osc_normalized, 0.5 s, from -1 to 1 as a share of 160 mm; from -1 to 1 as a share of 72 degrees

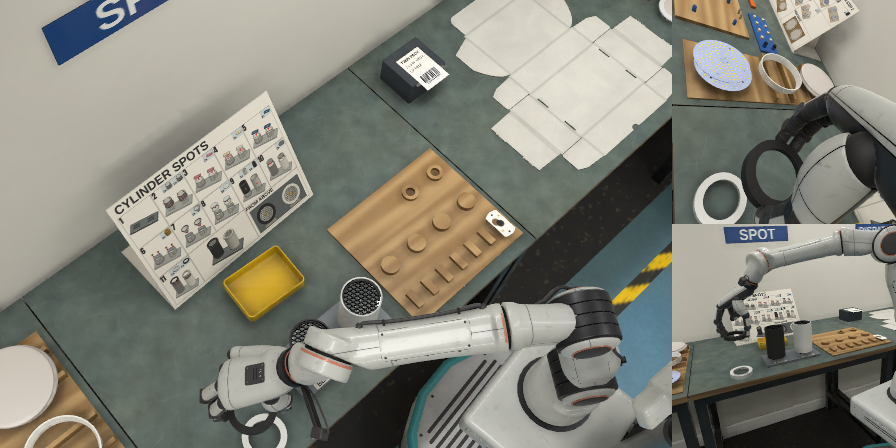R 496 502 166, 0 1 -100, 73 68 1, 83, tips 21 13 177, 34 118 178, 9 118 178, -14 60 80, -31 60 72. Base. Camera 214 678 1566, 26 -36 -89, -76 -65 4

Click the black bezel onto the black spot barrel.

[0.039, -0.699, 0.213, -0.003, 0.004, -0.084, -0.01, 0.000, 0.000, 0.000, 0.000, 0.000, 0.000, 0.000, 0.000, 0.000, 0.000, 0.000, 0.000, 0.000, 0.000, 0.000, 0.000, 0.000, 0.000]
